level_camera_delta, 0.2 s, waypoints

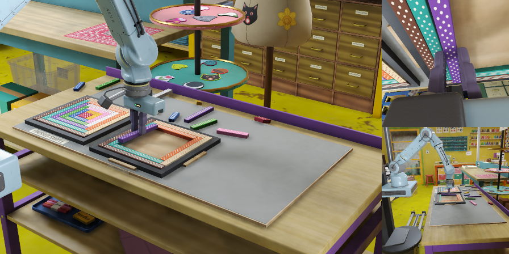R -141 589 1310, -5 100 -4, 79 1 -61, 15. Base. Camera 1352, 0 41 91, 100 1 0

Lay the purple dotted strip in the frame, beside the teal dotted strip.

R501504503500500500485 B500499500
